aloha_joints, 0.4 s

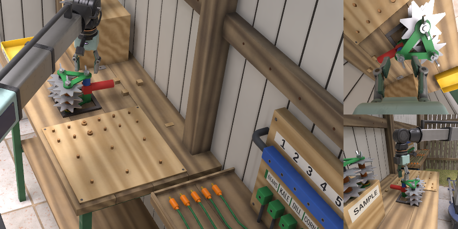R joints 45 92 177 177 0 -92 167, 629 -572 107, 0 0 -100, 52 85 0, 51. Torso joints 665. Base. Camera -866 -1 1184, 67 -41 -62, -46 -88 10
[0.779, 1.607, 0.177, 0.177, -0.005, -1.606, 2.910, 0.53, 0.665, 0.000, 0.000, 0.000]

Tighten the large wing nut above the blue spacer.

[0.779, 1.607, 0.177, 0.177, -0.003, -1.604, 2.032, 0.53, 0.665, 0.000, 0.000, 0.000]
